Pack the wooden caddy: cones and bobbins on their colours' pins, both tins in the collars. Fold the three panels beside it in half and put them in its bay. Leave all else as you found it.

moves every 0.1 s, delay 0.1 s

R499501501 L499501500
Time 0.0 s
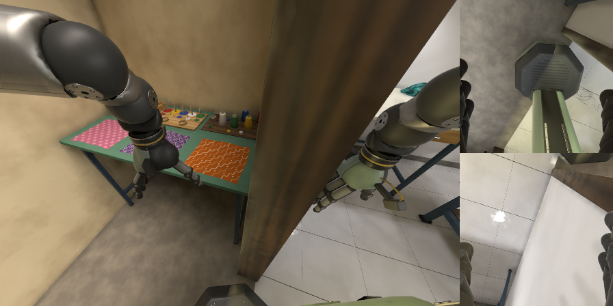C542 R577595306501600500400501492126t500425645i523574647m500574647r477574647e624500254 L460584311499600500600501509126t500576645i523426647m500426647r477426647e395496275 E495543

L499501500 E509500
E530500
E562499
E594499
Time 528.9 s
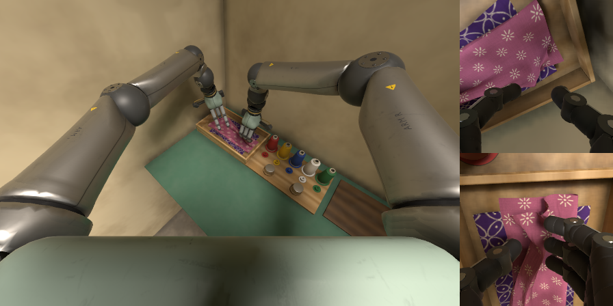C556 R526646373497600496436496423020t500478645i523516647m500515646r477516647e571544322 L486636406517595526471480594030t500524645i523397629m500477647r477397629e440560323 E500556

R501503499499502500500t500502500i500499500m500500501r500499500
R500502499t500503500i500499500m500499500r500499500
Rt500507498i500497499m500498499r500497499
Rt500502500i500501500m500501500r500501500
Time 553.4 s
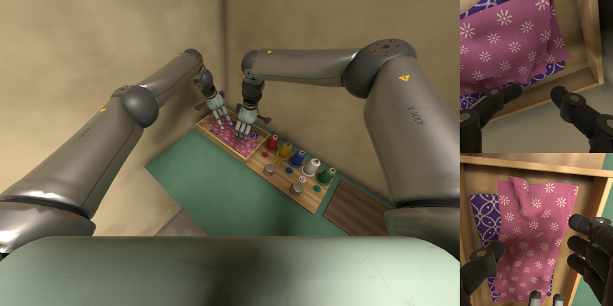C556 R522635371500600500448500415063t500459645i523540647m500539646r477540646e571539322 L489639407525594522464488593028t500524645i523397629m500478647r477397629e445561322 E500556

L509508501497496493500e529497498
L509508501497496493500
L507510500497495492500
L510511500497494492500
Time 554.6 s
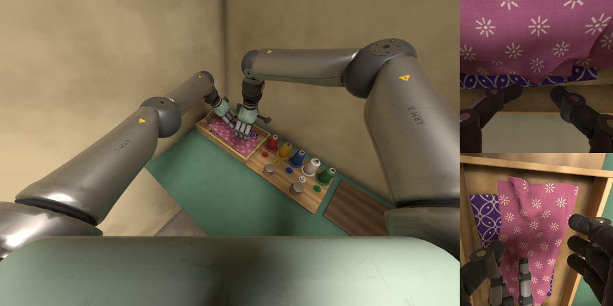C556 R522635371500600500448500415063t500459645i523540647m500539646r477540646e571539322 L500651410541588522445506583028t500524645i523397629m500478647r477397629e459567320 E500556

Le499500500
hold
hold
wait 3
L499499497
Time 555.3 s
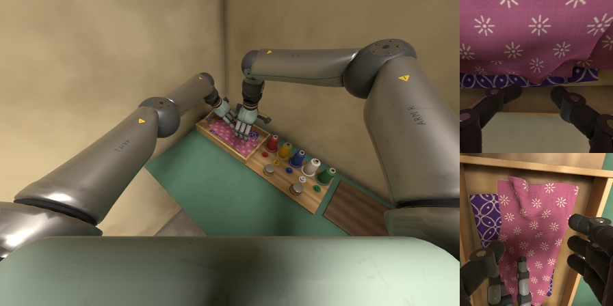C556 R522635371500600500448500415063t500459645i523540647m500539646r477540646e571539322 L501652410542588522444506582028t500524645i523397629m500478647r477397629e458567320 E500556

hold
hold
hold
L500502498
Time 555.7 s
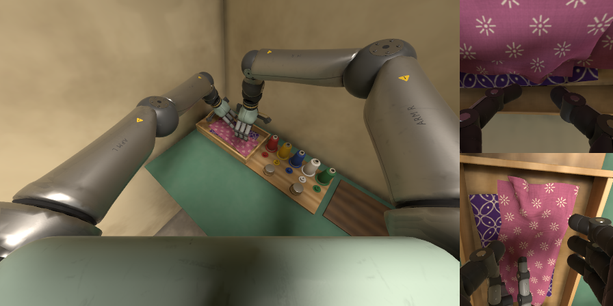C556 R522635371500600500448500415063t500459645i523540647m500539646r477540646e571539322 L501652410542588522444506583028t500524645i523397629m500478647r477397629e457567320 E500556

L500504499
L501505500
L501505499
L500505498
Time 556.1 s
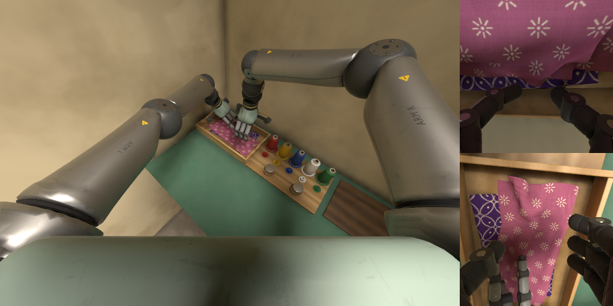C556 R522635371500600500448500415063t500459645i523540647m500539646r477540646e571539322 L501653411542588522444506582028t500524645i523397629m500478647r477397629e460569320 E500556

L500505497
L500505497
L499504498e497502500
L499504498e495500501
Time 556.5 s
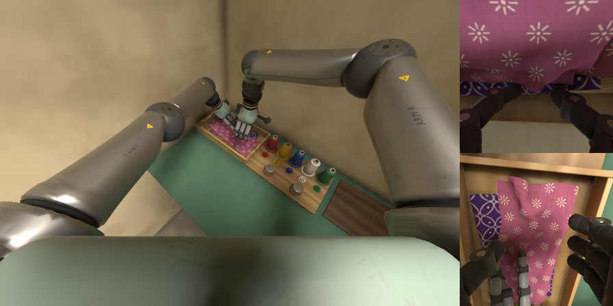C556 R522635371500600500448500415063t500459645i523540647m500539646r477540646e571539322 L501655411542588522444506582028t500524645i523397629m500478647r477397629e460570319 E500556

L499503498e497500501
L500503498e498501500
L499504498
L499503498
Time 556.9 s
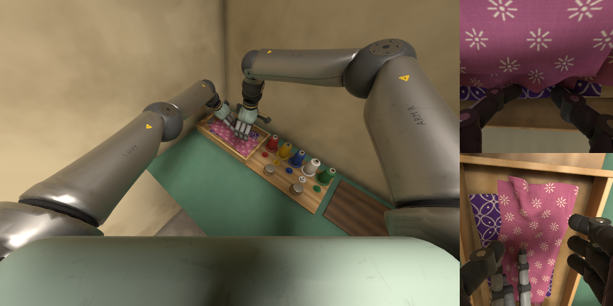C556 R522635371500600500448500415063t500459645i523540647m500539646r477540646e571539322 L501657411542588522444506582028t500524645i523397629m500478647r477397629e459570319 E500556

L500504498
L500500498
hold
Lt500501500
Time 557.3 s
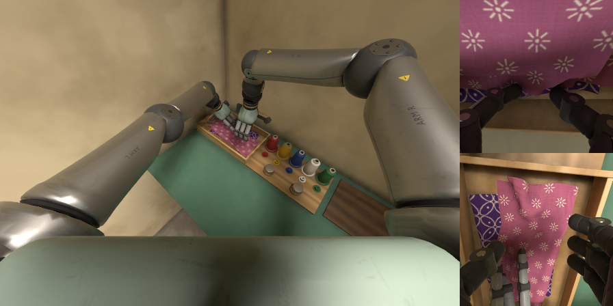C556 R522635371500600500448500415063t500459645i523540647m500539646r477540646e571539322 L501657411541588523443506582027t500523645i523397629m500478647r477397629e459571319 E500556

hold
hold
hold
Lt500502500
L499500498501499500500t500503500m500499499
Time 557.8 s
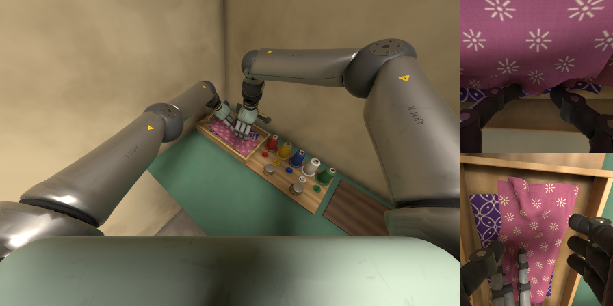C556 R522635371500600500448500415063t500459645i523540647m500539646r477540646e571539322 L501657411542588522444506582028t500523645i523397629m500478647r477397629e459571319 E500556

L498500498501498501500m500499500
L497500499501498501500t500504501m500497500
L498500499501498501500t500501500m500498500
L498500500t500504500m500496500
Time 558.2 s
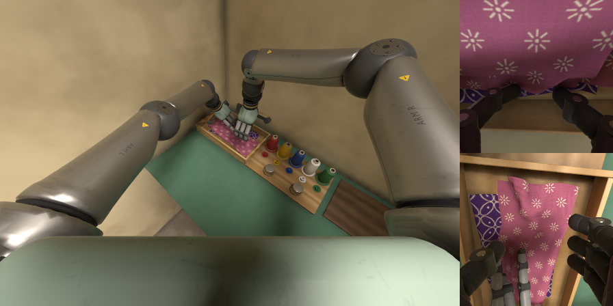C556 R522635371500600500448500415063t500459645i523540647m500539646r477540646e571539322 L500657411540588525442504581032t500526645i523397629m500476647r477397629e457570320 E500556

L498500500500498500500t500501500m500499500
L498500499500498500500t500504500m500496500
L498500499501498500500t500501500m500499500
L498500499501498500500t500504500m500496500
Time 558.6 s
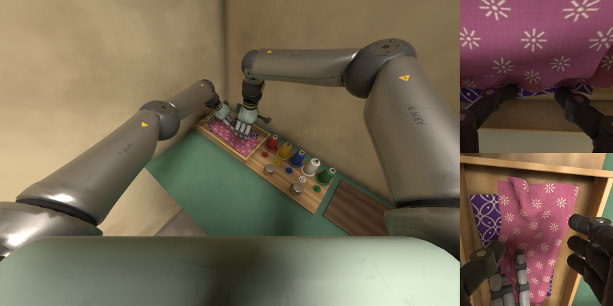C556 R522635371500600500448500415063t500459645i523540647m500539646r477540646e571539322 L499657412539588526439503579037t500528645i523397629m500473647r477397629e457569320 E500556

L497500499500498500500t500501500m500499500
L498500499500498500500t500504500m500496500
L499500499500498500500t500501500m500499500
L498500499501498500500t500504500m500496500
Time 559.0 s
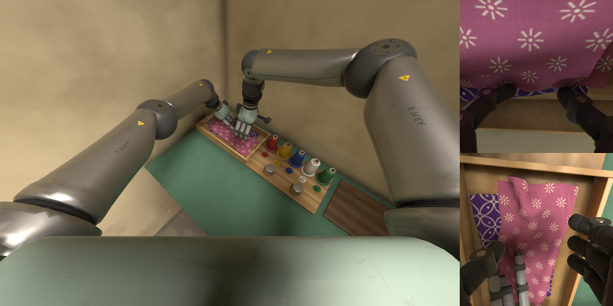C556 R522635371500600500448500415063t500459645i523540647m500539646r477540646e571539322 L499657412538588527437503578043t500531645i523397629m500470647r477397629e455569320 E500556

L498500499501498501500t500506500m500494500
L498499499500498500500
hold
L499500498500500500500
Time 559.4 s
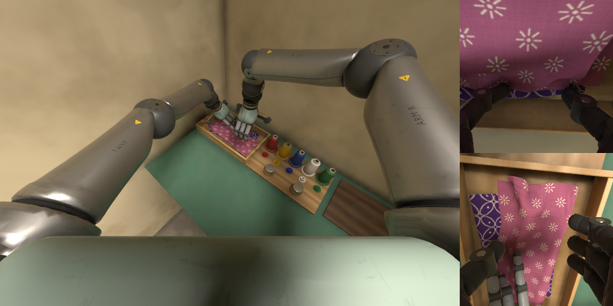C556 R522635371500600500448500415063t500459645i523540647m500539646r477540646e571539322 L498657413537588529435503576053t500536645i523397629m500465647r477397629e454569320 E500556

hold
hold
R501499498i500501500m500501500r500501500 L500496498
R502498497501499499500t500496500i500505500m500505500r500504500 L500492497
R503496496t500492500i500508500m500508500r500508500 L498484496
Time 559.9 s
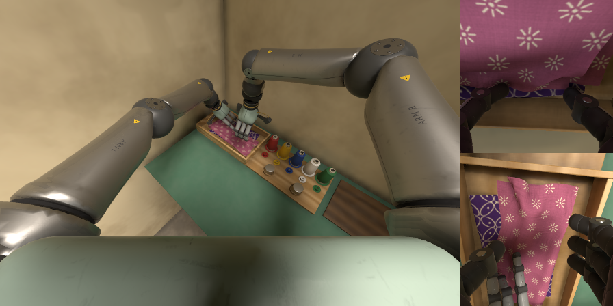C556 R522635371500600500448500415064t500459645i523540647m500540646r477540646e571539322 L498656413537588529435503576055t500537645i523397629m500465647r477397629e454568321 E500556

R503494495502499498500t500489500i500510500m500511500r500510500 L498478494t500502500m500499500
R505491494503498498500t500488500i500511500m500511500r500511500 L496471490500499500500t500505500m500495500
R506489492503497497500t500488500i500511500m500512500r500512500e507485496 L495467484500496500500t500509500m500492500
R509487492504497496500t500487500i500512500m500511500r500512500e505479495 L493466477500491500500t500511500m500489500
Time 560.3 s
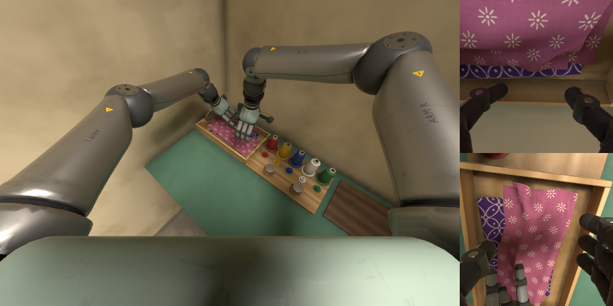C556 R524632369503600503450504413087t500448645i523552647m500552647r477551647e574536321 L497645410536588530434502575060t500539645i523397629m500462647r477397629e442561322 E500556

R510485492505497496500t500487500i500512500m500511500r500512500e507478494 L493468471500486501500t500512500m500488500e458477496
R512485493505496496500i500512500m500511500r500511500e510483494 L490469467501484501500t500512500m500488500e460479493
R513486495505495497500t500489500i500511499m500510500r500510500e505493498 L488473467501484500500t500512500m500488500e466484492
R511489498506493499500t500491501i500509500m500508500r500508500e515491494 L488481474500484499500t500513500m500489500
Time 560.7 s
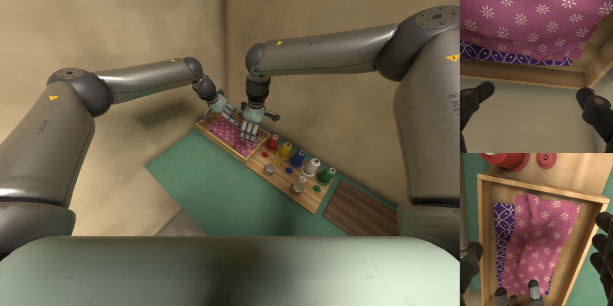C556 R529625366508599511456513411114t500434645i523567647m500566647r477567647e578528319 L493631398528588538419500559086t500552645i523397629m500448647r477397629e423551321 E500556

R509492499507492500500t500494501m500506500r500506500e518490492 L491489483500484498500t500514500m500489500
R510493500507492500500t500495500i500502500e518491492 L491493487500483498500t500512500m500489500
R509493500507493501500 L491495487500483498500t500511500m500490500
R509493501507493501500 L490494487501483497500m500494499
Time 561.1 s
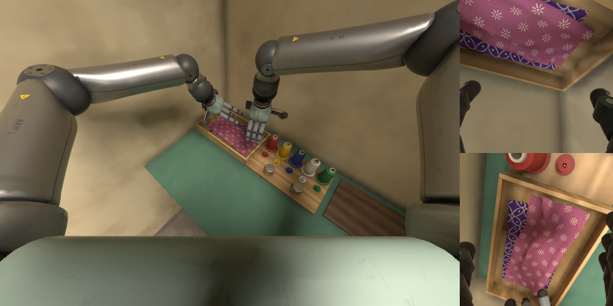C556 R533621367507597521466523409126t500426646i523574647m500574647r477574647e585524316 L488625391520587545407502537116t500567645i523397629m500434647r477397629e414548318 E500556

R508494501506493500500e518501494 L489495488501484497500
R508495501506493500500 L488495488501484498500
R507496502505494500500 L488496489500483498500
R507497502504495500500 L490496489500484498500
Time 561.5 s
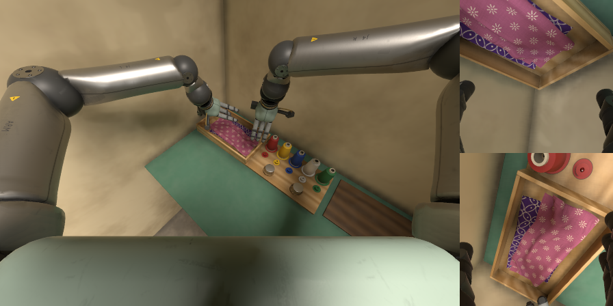C556 R537619368503595531476531408126t500424645i523574647m500574647r477574647e593524313 L482623386511585551401505513125t500572645i523397629m500430646r477397629e411548317 E500556

R505497501504496501500 L490495489501485498500
R504497500503497501500 L491496491501488498500
R503498500503497500500 L493497493500490499500
R502499500 L495498495500492499500
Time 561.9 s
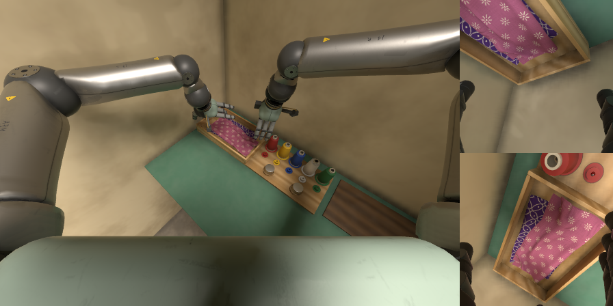C556 R539617369501593536481535408126t500424645i523574647m500574647r477574647e598523310 L478621382503585553401508492125t500573645i523397629m500430646r477397629e410548317 E500556

R502499500501499500500 L497499496500495499500
L498500497500498500500
hold
hold
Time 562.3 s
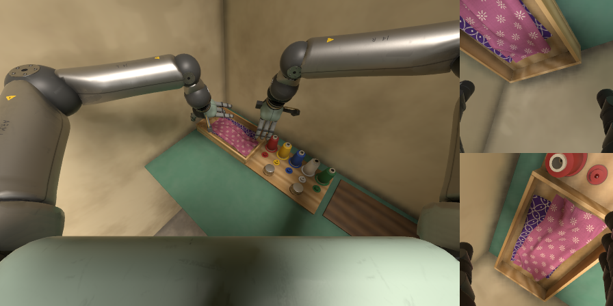C556 R539617369500593537483537409126t500424645i523574647m500574647r477574647e599523310 L477620381500585553402509485125t500573645i523397629m500430646r477397629e410547317 E500556

hold
hold
hold
L500501500
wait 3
B498502497
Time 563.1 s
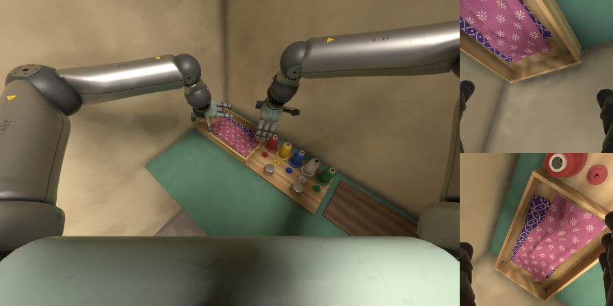C556 R539617369500593537483537409126t500424645i523574647m500574647r477574647e599523310 L477620382500585553401509485125t500573645i523397629m500430646r477397629e410547317 E500556

B492508486
L500500499 B483516472
B475524458
B468532446
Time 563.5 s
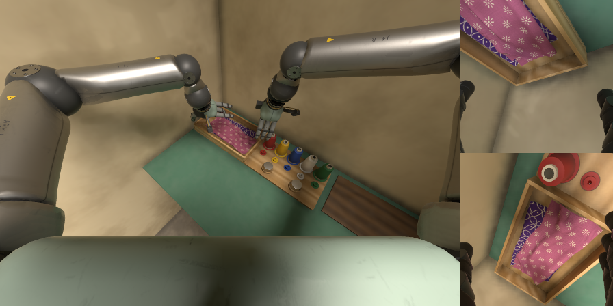C556 R539617369500593537483536408126t500424645i523574647m500574647r477574647e599523308 L477621381500585553401509485125t500573645i523397629m500430646r477397629e410547316 E500556

B463537437
B460541432
B459543429
B461541430
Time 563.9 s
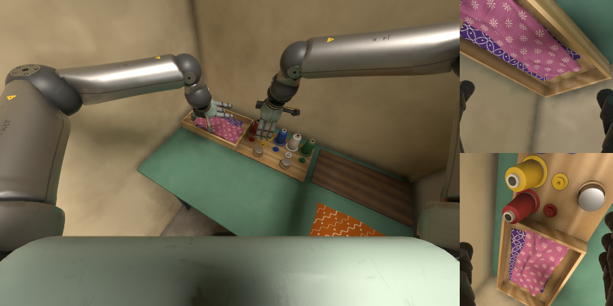C556 R539617369500593537483537409126t500424645i523574647m500574647r477574647e599523310 L477620382500585553401509485125t500573645i523397629m500430646r477397629e410547317 E500556

B463538434
B466535440
B471530450
B478522462
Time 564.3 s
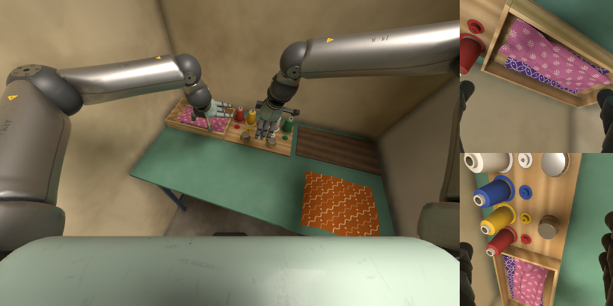C556 R539617370500593537483537409126t500424645i523574647m500574647r477574647e599523310 L477620382500585553401509485125t500573645i523397629m500430646r477397629e411547318 E500556

B486513476
B494505489
B496500491
B492499481
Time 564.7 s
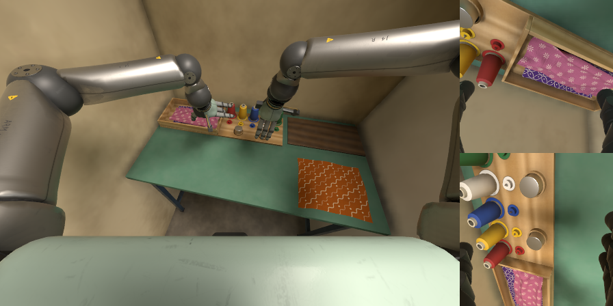C556 R539617370500593537483537409126t500424645i523574647m500574647r477574647e599523310 L477620382500585553401509485125t500573645i523397629m500430646r477397629e411548318 E500556

B484500465
R501498495 B477500452
B472500441
B469500434
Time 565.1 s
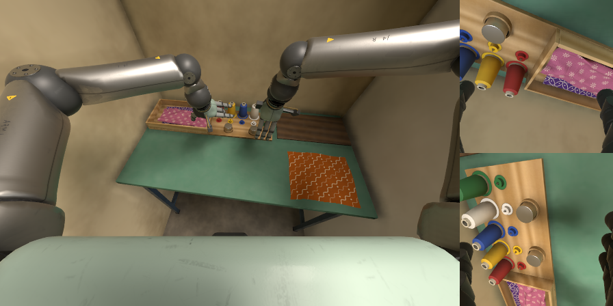C556 R539617369500593537483537409126t500424645i523574647m500574647r477574647e600523309 L477621381500585553401509485125t500573645i523397629m500430646r477397629e411547316 E500556

B467500429
B467501427
B469501431
B470501434
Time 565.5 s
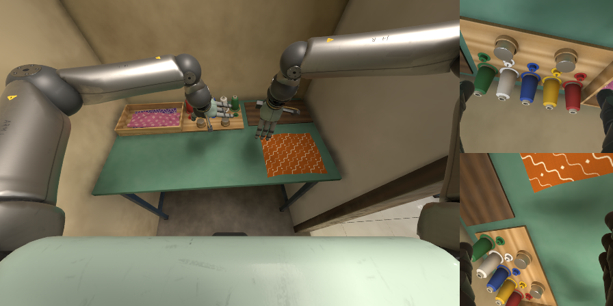C556 R539617369500593537483537409126t500424645i523574647m500574647r477574647e599523310 L477620382500585553401509485125t500573645i523397629m500430646r477397629e410547317 E500556

B474500443
B478500452
B485499467
B492500481
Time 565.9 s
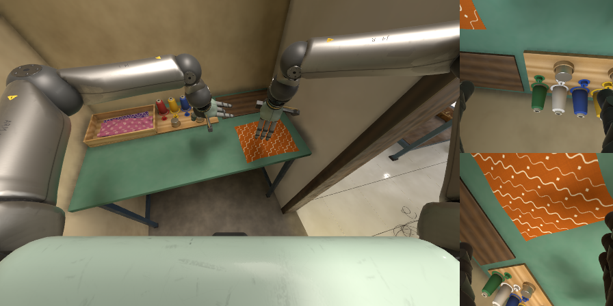C556 R539617370500593537483537409126t500424645i523574647m500574647r477574647e599523310 L477620382500585553401509485125t500573645i523397629m500430646r477397629e410547318 E500556

hold
hold
hold
hold
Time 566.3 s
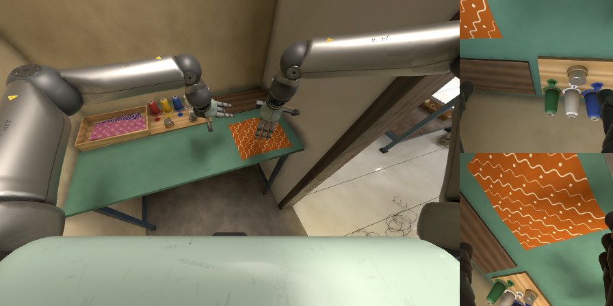C556 R539617369500593537483537409126t500424645i523574647m500574647r477574647e599523310 L477621382500585553401509485125t500573645i523397629m500430646r477397629e411547317 E500556

hold
hold
hold
hold
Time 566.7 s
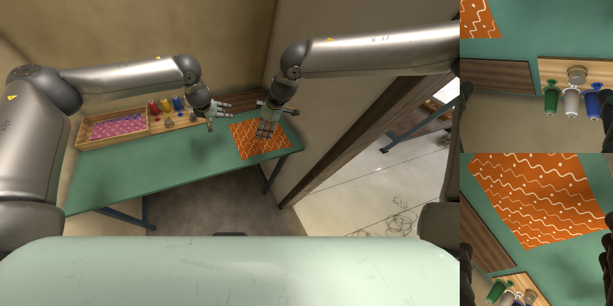C556 R539617369500593537483537409126t500424645i523574647m500574647r477574647e599523310 L477620382500585553401509485125t500573645i523397629m500430646r477397629e410547317 E500556

Ri500501500r500501500
Ri500508497r500507497
Ri500514493r500514493
Ri500522487r500518490
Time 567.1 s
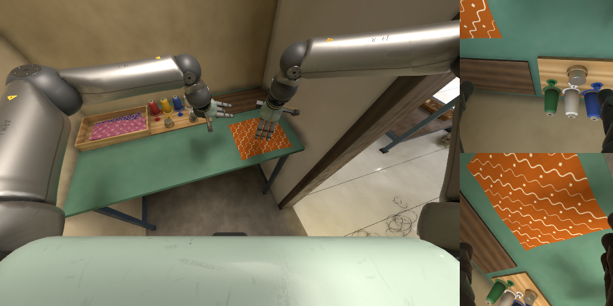C556 R539617369500593537483537409126t500424645i523578645m500574647r477578645e599523310 L477620382500585553401509485125t500573645i523397629m500430646r477397629e411547317 E500556

Ri500516490
Ri500513491r500513491
Ri500509493r500510492
Rr500508493
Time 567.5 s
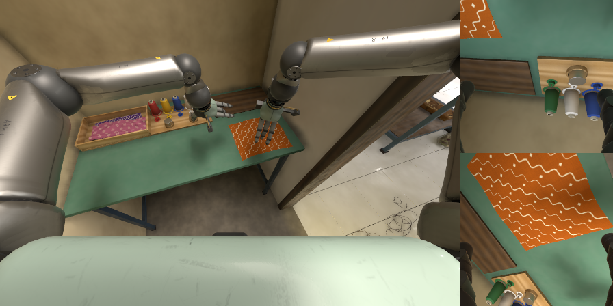C556 R539617369500593537483537409126t500424645i523599633m500574647r477597634e599523310 L477621382500585553401509485125t500573645i523397629m500430646r477397629e411547317 E500556

hold
Rt500503500m500497500 L500500498t500499500m500501501
R502502498501500500500t500506500m500494500 L501501497500499498500t500496501i500501501m500508502r500501501e499498500
R505503497t500509500m500491500 L503502495499498496500t500500499i500501500m500501500r500501500e498496499
R508504496502499499500t500510499m500490499 L504503492498497494500t500498501m500503501e497494499
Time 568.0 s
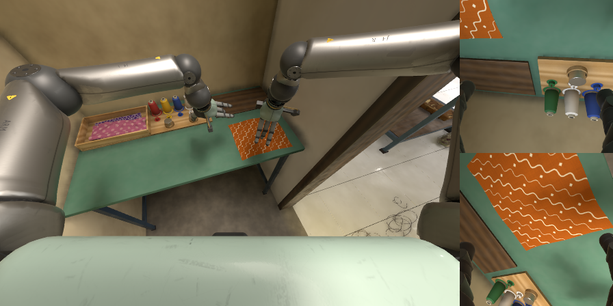C556 R540617369500593538483537409125t500427646i523603629m500570647r477599632e599523309 L477621381501585553402510485122t500571646i523397629m500432647r477397629e410547317 E500556

R510505495503499499500t500509499m500491499 L506504490497495492500t500500499i500499499m500497499r500499499e496499499
R513507494504499499500t500507499m500496500 L507506487497494490500i500498498r500498498e493504498
R515509493504498499500t500500499m500497500 L509507485496493489500e492509497
R518511492505498498500t500499500 L510507483495493488500i500496496r500496496e490513497
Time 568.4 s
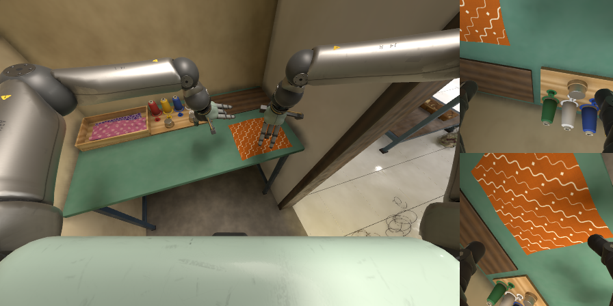C556 R544619368501591542484541410103t500438645i523603629m500560646r477599632e604525308 L480623377507586550405521478121t500570645i523401632m500432647r477400632e408547316 E500556

R521511492506498498500t500501500 L511507483496493487500i500497497r500496496e488513495
R523513491506498498500t500502501m500495501r500503497 L510508482496492486500i500497498
R525513490506498498500t500501500m500500501 L511507482495492486500
R525514490507498498500t500502500m500501500r500503498 L510508483495492486500i500496496
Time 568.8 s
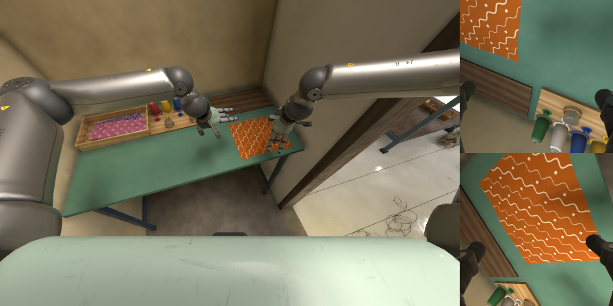C556 R553624365502587549489549413101t500438645i523603629m500557647r477599632e612528303 L485626370518587546414536465122t500570645i523401632m500431647r477401632e403553314 E500556

R526515490507497497500 L510508484496492486500i500498498
R525516491508497497500r500504496e528524478 L510509483496492487500
R523517492508498498500r500502498e528529476 L511508483496493487500
R524520494507499499500e527530474 L511509483495493486500
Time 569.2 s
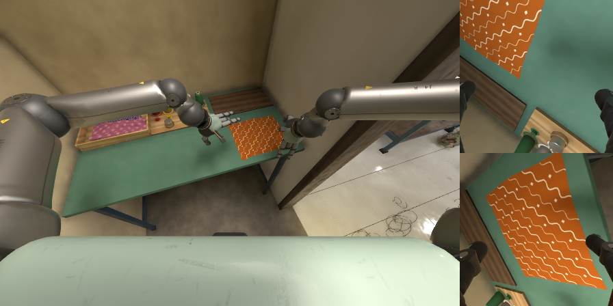C556 R564630361503582558494558419100t500440645i523603629m500558647r477601630e624536295 L490629363530585543428550452121t500570645i523398629m500431647r477401632e398559311 E500556

R521521496506499499500e522526476 L513509483497492488500
R519525498505499499500e518525478 L518513478499489491500
R516526500505500500500e515526480 L524517474501486494500
R514526501506500500500e511523483 L529520472503485496500
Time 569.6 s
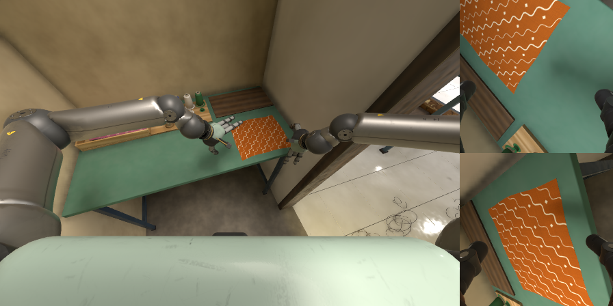C556 R573639360503576565497565424100t500440645i523603629m500558647r477602629e633548284 L496633355539581544445559441121t500570645i523398629m500431647r477401632e396567308 E500556

R513528500506500500500e507521486 L530522472503485497500
R509528501504500500500e504521491 L528521474503485498500
R506527502e500519497 L525524478504486498500
R503525502501499500500e496514503 L520529484503489499500
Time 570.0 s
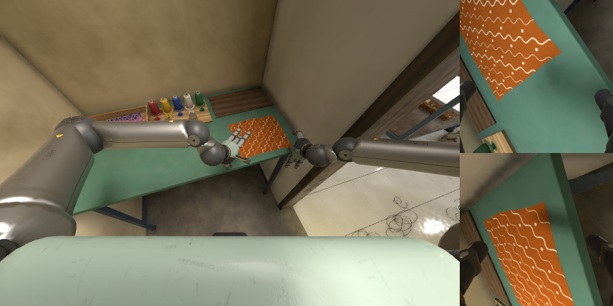C556 R578651361504571570496570429100t500440645i523603629m500558647r477602629e636558279 L509642344531577556462564433121t500570645i523398629m500431647r477401632e411577313 E500556

R499523502e493511508 L514535490502493499500
R498519502501500500500e494506509 L507536499
R498516501e494507508 L501535504500499500500
R498513501 L499529506500500500500
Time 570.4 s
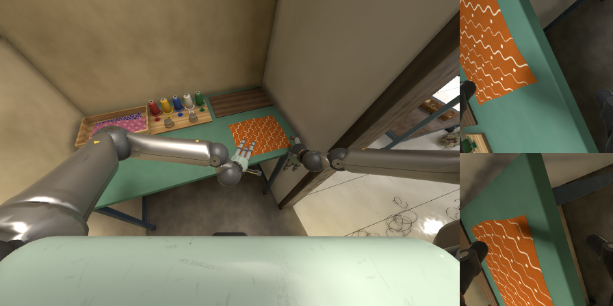C556 R579661362503571571497571429100t500440645i523603629m500558647r477602629e634563281 L515656340526574562471567431122t500570645i523398629m500431647r477401632e422585314 E500556

R499511500 L499522504
R499507500 L499514502
R499504500e500504499 L499509501
Re501502498
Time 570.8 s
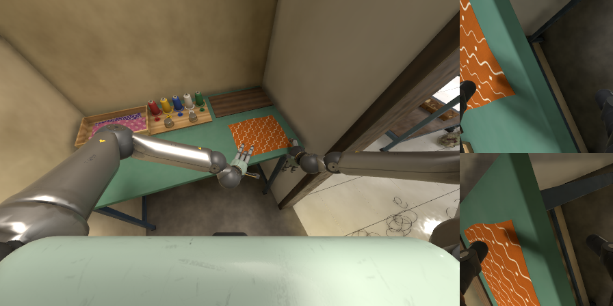C556 R579666362503571571497571430100t500440645i523603629m500558647r477602629e632565283 L516666342525575562471567431122t500570645i523398629m500431647r477401632e423584314 E500556

hold
L499500500
hold
hold
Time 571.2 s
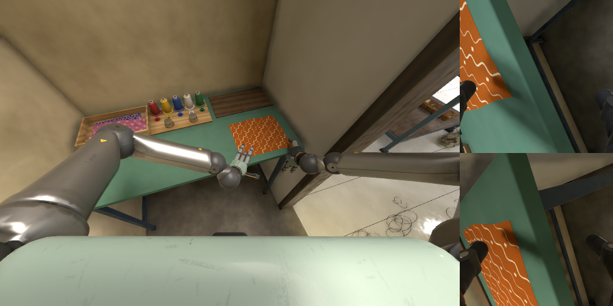C556 R579666362503571571497571429100t500440645i523603629m500558647r477602629e632566283 L516667343526575561471567431122t500570645i523398629m500431647r477401632e423584315 E500556

hold
R499501500 L498502499
R499503500 L497504500
R499504500 L496504501
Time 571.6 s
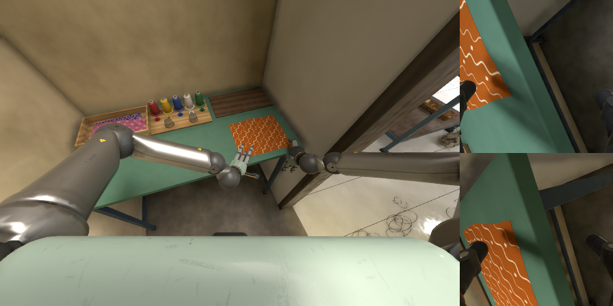C556 R579666363503571571497571430100t500440645i523603629m500558647r477602629e632566283 L515667343526575561471567431122t500570645i523398629m500431647r477401632e423583315 E500556

R499504500 L495504502501500500500
R498504500 L495504502
R498504499 L496505502
R499504499 L496505502
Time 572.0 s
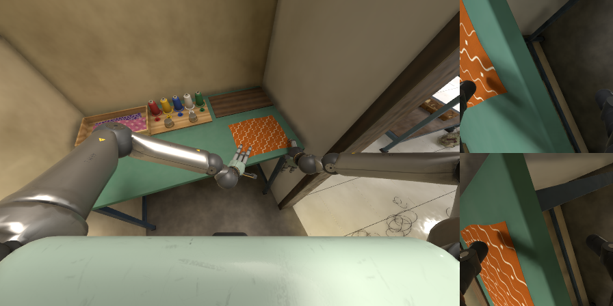C556 R578668363503571571497571430100t500440645i523603629m500558647r477602629e632567284 L513669344526574562471567432122t500570645i523398629m500431647r477401632e422583315 E500556

R499504500 L497504501
R499505500 L498505499
R499505499 L499506499
R500505499 L500505499
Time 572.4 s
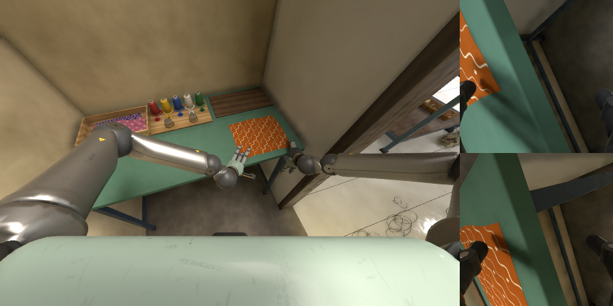C556 R578670363503571571497571429100t500440645i523603629m500558647r477602629e631568285 L512671344525574562471567432122t500570645i523398629m500431647r477401632e422582315 E500556

R500504500 L500504499
R500504499 L500504499
R499504499 L499504499
R499504499 L499504499
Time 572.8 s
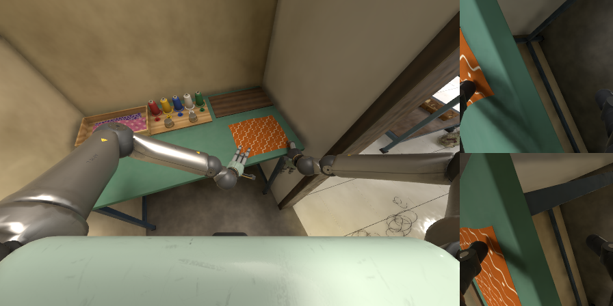C556 R578672363503571571497571430100t500440645i523603629m500558647r477602629e630569285 L513673344526574562471567432122t500570645i523398629m500431647r477401632e423583315 E500556

R499503499 L499504499
R500503499 L499504499
R500504499 L499505500
R500505499 L499505500m500504501
